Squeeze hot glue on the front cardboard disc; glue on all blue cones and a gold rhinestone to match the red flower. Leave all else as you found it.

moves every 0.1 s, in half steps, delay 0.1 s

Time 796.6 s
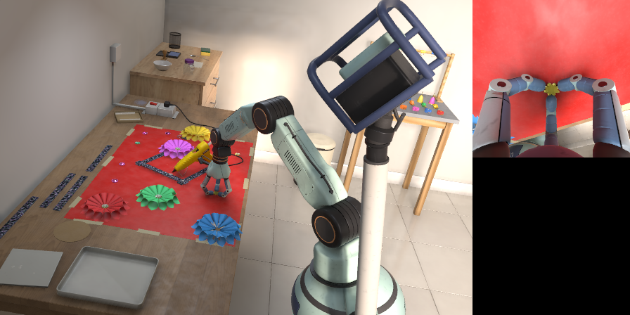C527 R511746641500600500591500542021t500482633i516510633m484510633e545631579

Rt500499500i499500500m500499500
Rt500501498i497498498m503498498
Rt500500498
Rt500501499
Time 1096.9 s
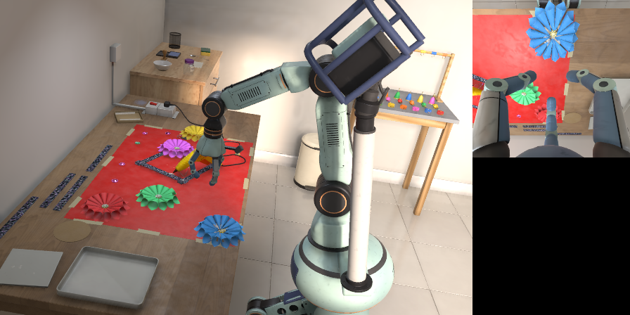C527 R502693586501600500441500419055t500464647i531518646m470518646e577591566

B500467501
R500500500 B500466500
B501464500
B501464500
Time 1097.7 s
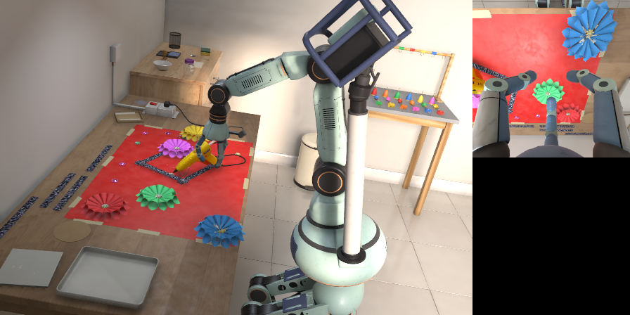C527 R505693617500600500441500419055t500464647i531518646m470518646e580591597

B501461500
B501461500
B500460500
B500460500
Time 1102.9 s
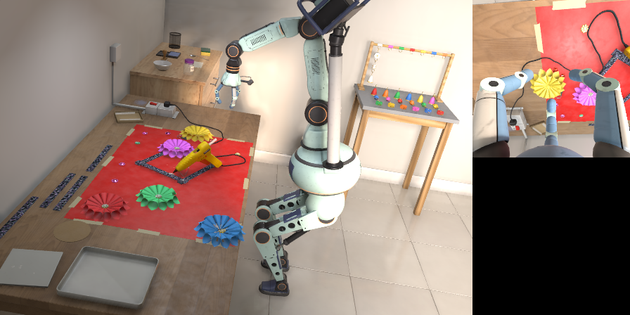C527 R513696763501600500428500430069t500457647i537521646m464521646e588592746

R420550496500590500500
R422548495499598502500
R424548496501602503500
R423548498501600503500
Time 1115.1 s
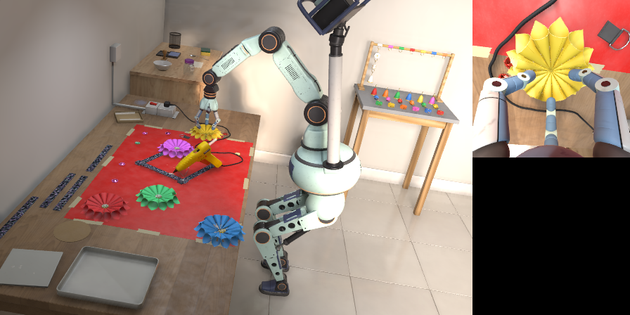C527 R492735784500600501412500547058t500464646i535520647m469517646e553616760

R497508501t500498500
hold
Rm499500500
hold
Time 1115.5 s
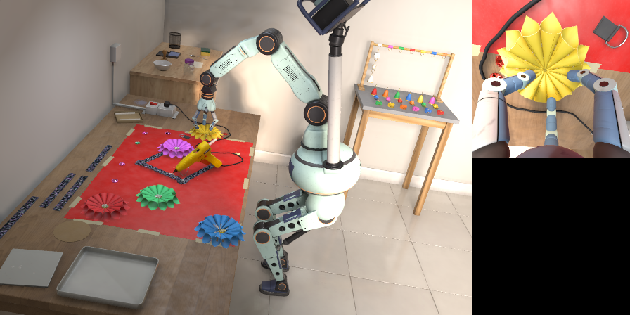C527 R491736784500600501412500547058t500463646i532519647m468519647e553616760

hold
R499500502491500501500
R499500502485500500500
R501500503489500500500
hold
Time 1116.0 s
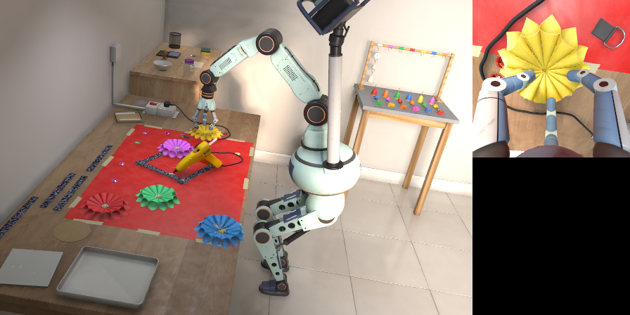C527 R491736784500600494412503547058t500463646i532519647m469518646e552617762

hold
hold
hold
R498502506
R493502512
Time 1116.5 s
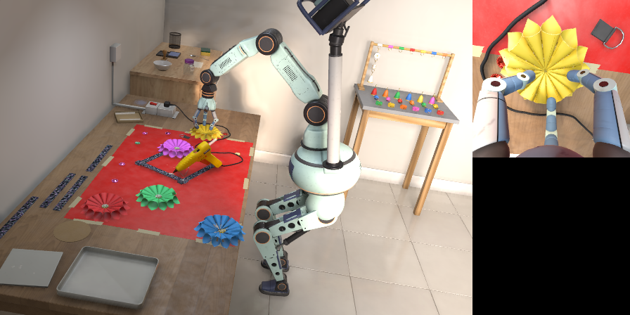C527 R491736784500600493412503546057t500463646i532519647m469518646e552617762

R491500518m498501501
R490500520
R488502519m497502501
R488502519
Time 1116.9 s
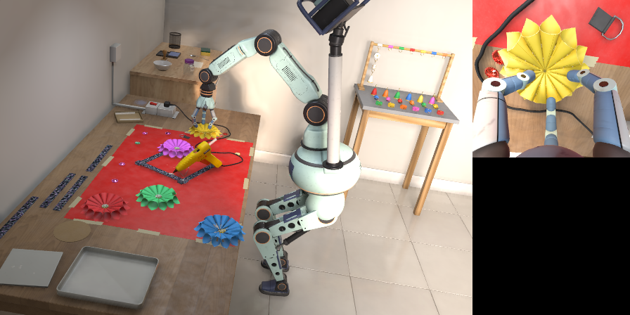C527 R489736788500600493412503547057t500463646i532519647m469517646e551619764

R491502516
R494502510
hold
Rm497503501
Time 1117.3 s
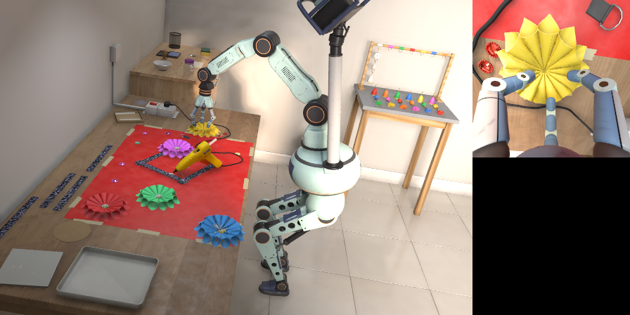C527 R487736791500600493412503547058t500463646i532519647m469518646e550621765

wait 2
R496502505
R490502509m497503501
R484502513m497503501
R483502515
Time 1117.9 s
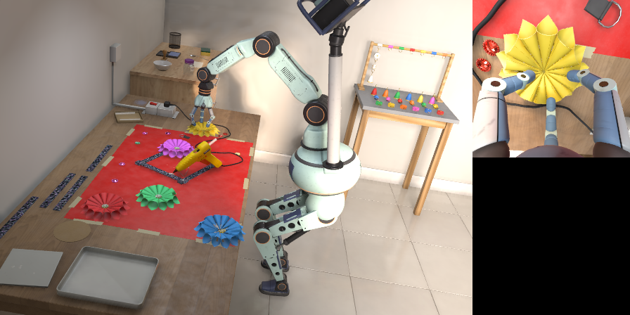C527 R486736792500600493412503547058t500463646i532519647m468518647e549622766

R487502512
R491500507
R494494504
R502482501
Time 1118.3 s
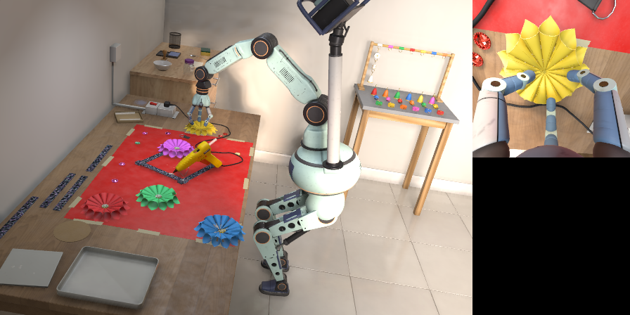C527 R483736794500600493412503547060t500463646i532519647m466520647e548624767

R527466485500494500500m501499499
R558458469502484501500m502498499
R588466453506468502500
R607482442508456501500
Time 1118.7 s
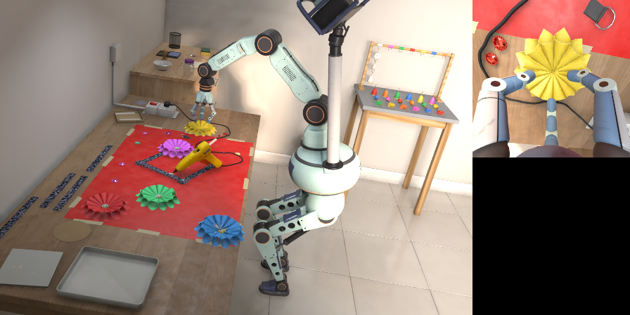C527 R492729790499600495408502539059t500463646i532519647m467519647e558612762

R599492447508458501500
R580496456506468500500
R549498474503482497500
R523498485501492498500
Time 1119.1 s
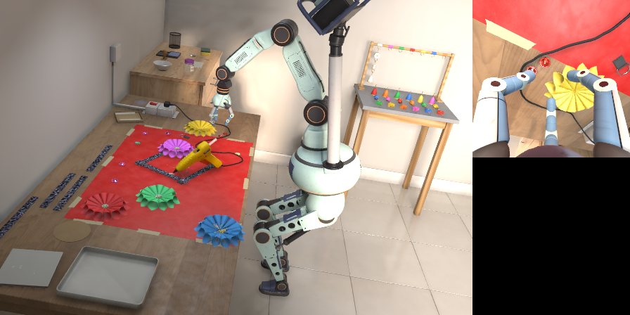C527 R511727779499600500401499512059t500463646i532519647m467519647e569602755

R507500494
hold
hold
hold
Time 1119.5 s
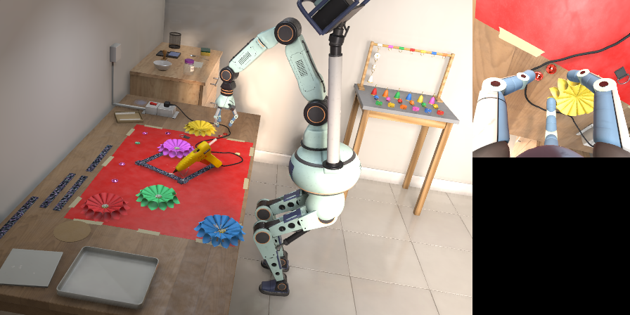C527 R513727778499600500401499510059t500463646i532519647m467519647e570602754

Rt500498501i502501501m499501501
Rt500490503i511506503m489506503
Rt500471504i521512503m480512503
Rt500462500i532519500m468519500
Rt500469498i530517497m470517497
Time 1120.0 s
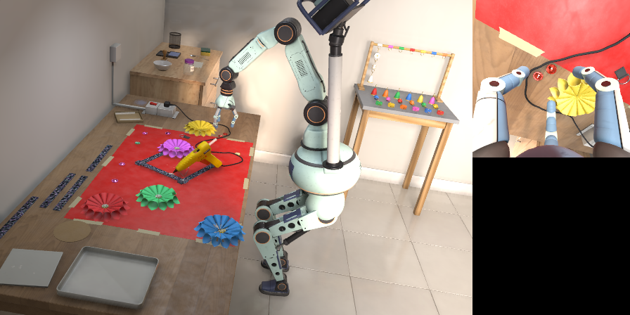C527 R513727778499600500401499510104t500437650i551529650m449529650e570602754

Rt500483497
Rt500492498
hold
Rt500499500
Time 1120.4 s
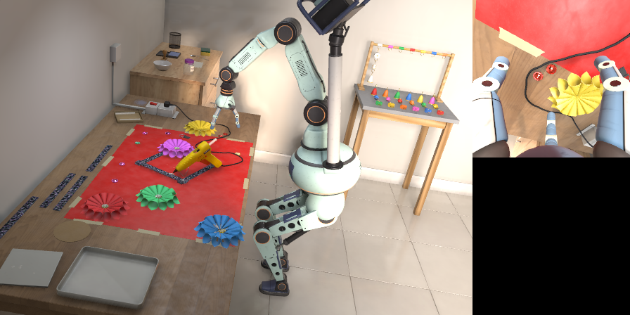C527 R513727778499600500401499510142t500419647i570540647m429541647e570602754

Rt500498500
Rt500499500
R504502501501502498500
R507506505499510497500
R512518509499528497500
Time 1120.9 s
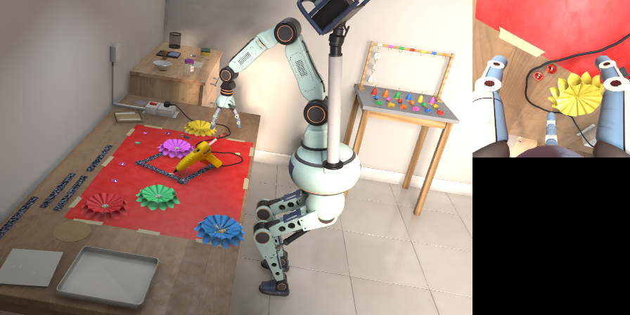C527 R513727778500600500401500512142t500418647i571541647m429541647e569602755

R518534514498552495500
R520544514498554495500
R513550510499534497500
R505542504501514498500
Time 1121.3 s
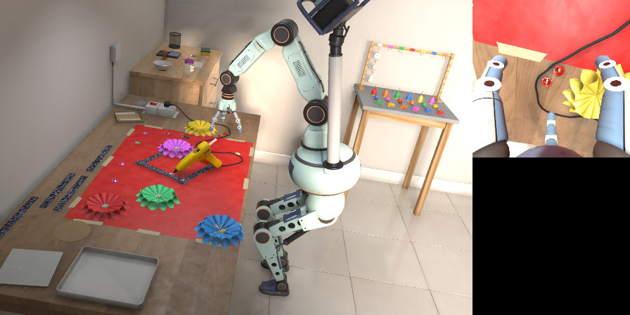C527 R517735781503600498410504544142t500418647i571541647m429541647e565606758

R499526502
R500512500
hold
hold
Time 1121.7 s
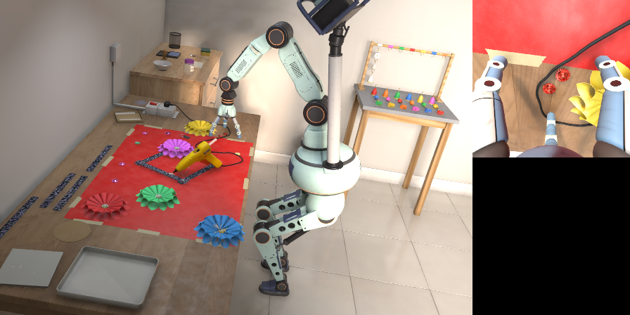C527 R518740781504600498412504547142t500418647i571541647m429541647e562608759

hold
R500502500
hold
R500504500
R500504500
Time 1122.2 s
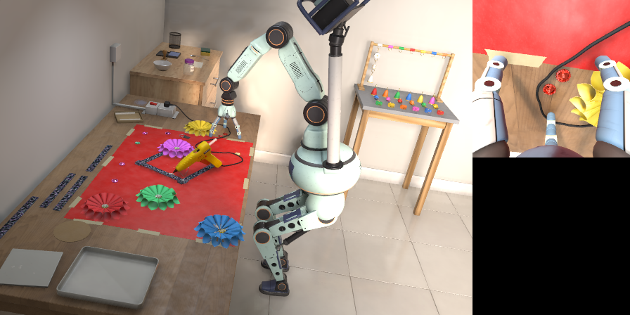C527 R518740781504600498412504547142t500418647i571541647m429541647e562608759

R500504500
R500506500
R500506500
R500504500
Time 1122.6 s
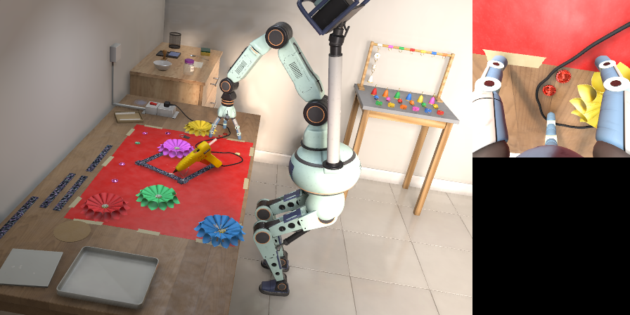C527 R517742781504600498412504547142t500418647i571541647m429541647e561608759

R500504500
R500500500
hold
Ri500501500
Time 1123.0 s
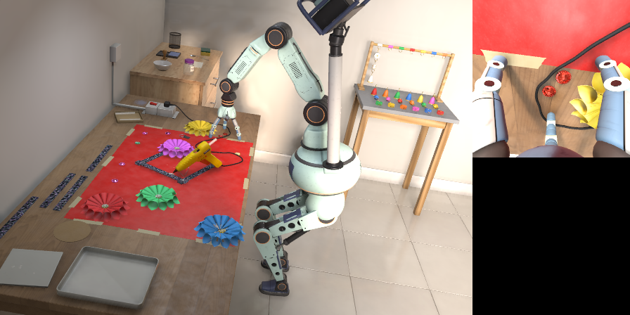C527 R517742781503600498412504547142t500418647i571541646m429541646e561608759

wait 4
R500500500
R507500499i500500501
R518500498
R531500497i499499501
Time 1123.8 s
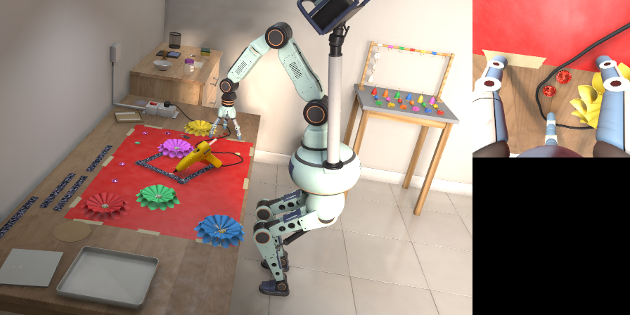C527 R519742781504600498412504547142t500418647i572542646m429541646e562608759

R542500497
R549500496
R549500496i498498500
R549500496
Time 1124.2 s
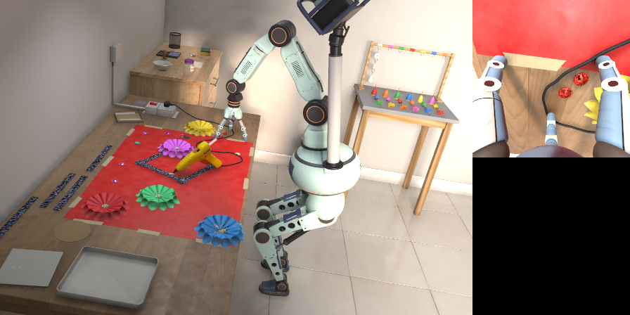C527 R528742780503600498412504547142t500418647i571542647m429542646e567604759

R550502494
R550502494m500495501
R552502495i501500500m500491502
R554502494m499487503
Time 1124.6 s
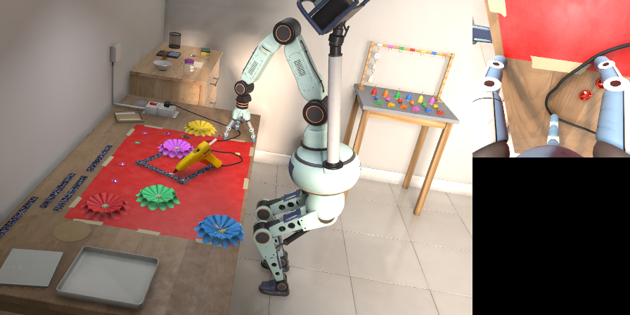C527 R538741779503600499411503545142t500418647i569540647m430550644e571601758

R552502495i502500500m499486503
R536500497498502499500m500496501
R520502497m501502500
R509502499
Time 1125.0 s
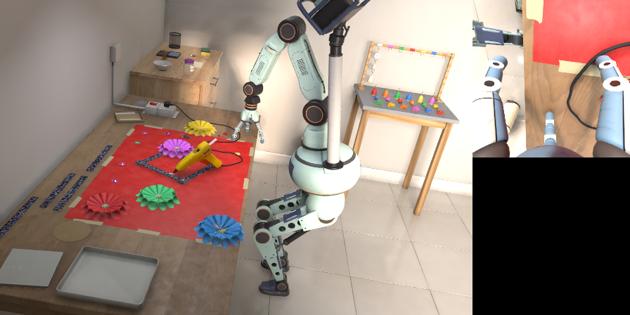C527 R547742778503600498412504547142t500418647i571541647m428538647e574600757

Rm501503499
hold
R500500500m500502500
hold
Ri498499500
R500500500t500506500i494496500m506496500
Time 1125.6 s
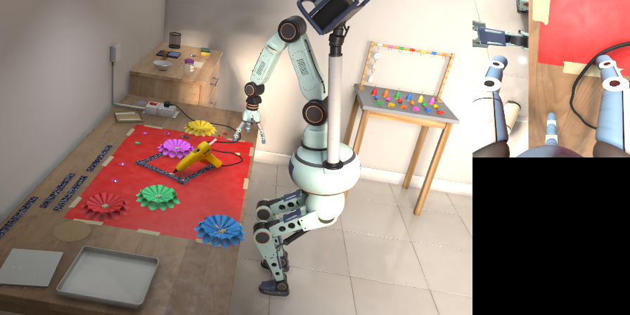C527 R548742778503600498412504547142t500418647i572541646m429542647e574599757

R500492500t500512500i489494500m511493500
R500482500i489494500
R500466500t500509499i490494499m509494499
R497454501t500506500i490494500m509494500
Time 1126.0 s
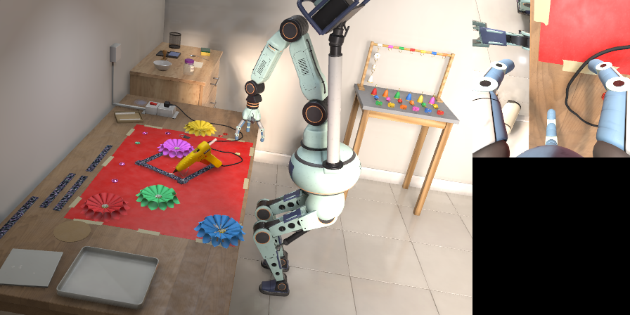C527 R548737778503600498412504547122t500430647i559534647m440535647e578597755

R487450499500496500500t500506500i490494500m510494500
R475456499500492500500t500506500i489494500m511494500
R461474500499488502500t500507500i489494500m510494500
R451488500499484502500t500507500i490494500m510494500
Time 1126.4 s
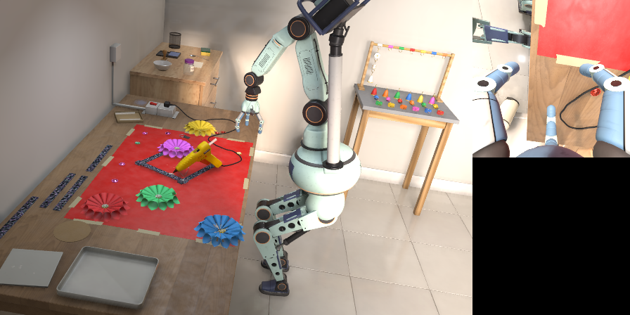C527 R543729778503600498409503542098t500438647i547527646m452528647e583595752

R446496500499482502500t500508500i489494498m510494499
R444500499501480503500t500508500i490494494m510494496
R446500500501480503500t500509500i490494491m510494492
R446500500499480504500t500509500i489493488m512493487
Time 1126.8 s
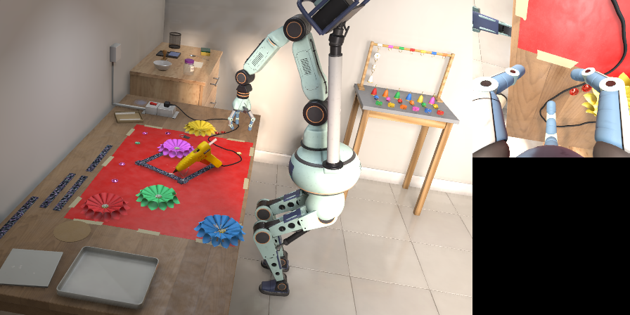C527 R531728778502600499404502528072t500448647i534520641m465520643e578597753

R446500500499482504500t500510498i490494491m510494489
R444500499501482503500t500512493i490495495m510495494
R444500499501484503500t500512489i497499498m503498498
R449500499501486503500t500512488i496498500m505497500
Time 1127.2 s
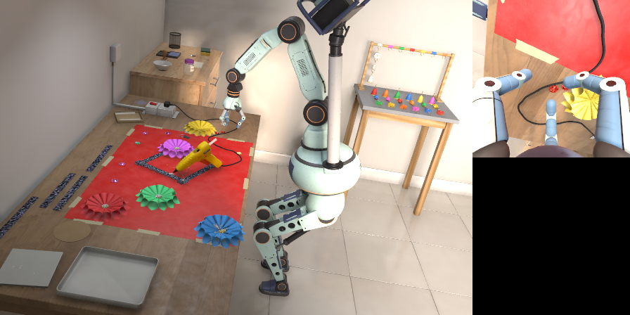C527 R519728778500600499401500515046t500462641i523514633m476514633e572601754

R463502500499490502500t500511492
R478500500499496502500t500508496
R489500500t500507499i499499500
Rt500496502i497498498m503498498
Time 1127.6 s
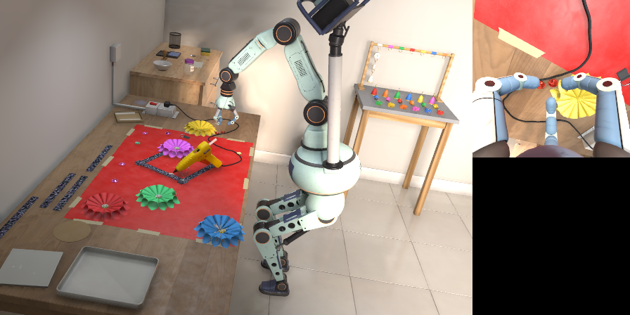C527 R513728778500600499401500510034t500473633i521513633m479512633e569602755

Rt500495501i500500499m500500499
Rt500503499i499500500m500500499
Rt500505498i501501501m499501501
R500504500500498500500
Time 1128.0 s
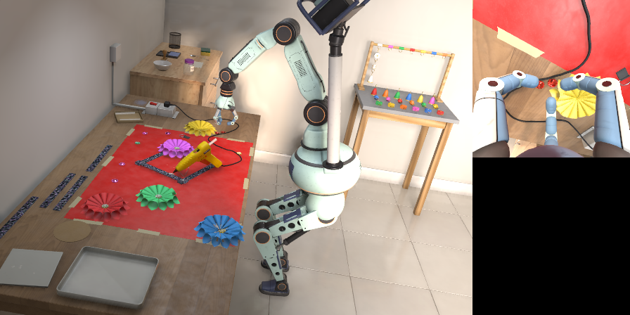C527 R513728778499600499401499510033t500474633i520512633m479512632e569602755

R500510500i501500500
R500520500500500500500
R500526500
R500530500
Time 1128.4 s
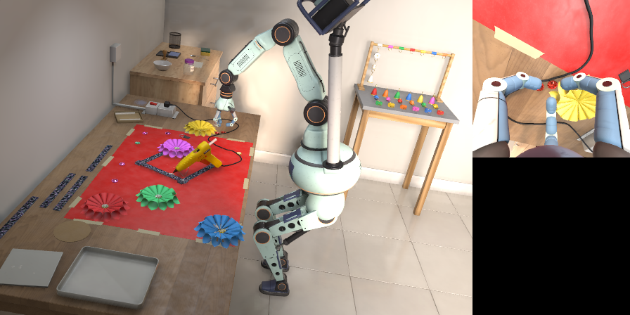C527 R513732778499600499400500510033t500475633i521512633m479512633e566604756

R500530500
R500528500
R500526500
R500520500
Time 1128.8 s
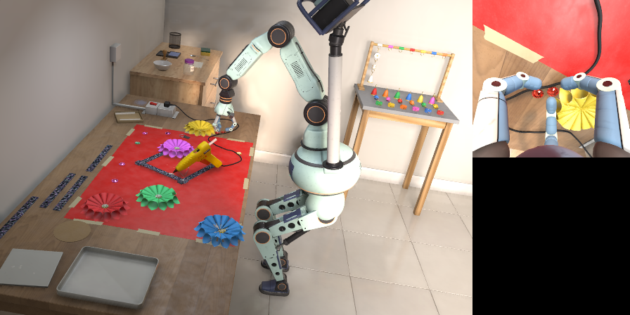C527 R513738778499600499400500510033t500475633i521512633m479512633e563607757

R500514500
R500506500
hold
R500500500
